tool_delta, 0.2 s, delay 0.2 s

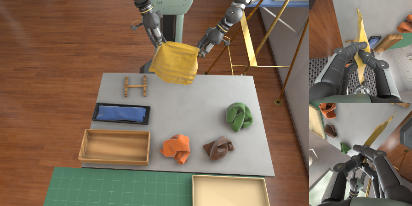R -2 756 828, 35 88 -32, -34 44 83, 0, tips 0 2 142, 23 -7 143, 0 14 150, -23 -8 143. L 203 855 850, -59 77 -25, 6 -26 -96, 0, tips 0 3 145, 23 6 143, 0 -11 150, -23 8 143. Base. Camera 1870, -3 84 54, 100 4 0

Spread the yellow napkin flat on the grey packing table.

R497536507501497526500t500510494i500500500m500481493r500499499 L496500462498511509500t500485492i500499500m500518492r500500500 B500500500
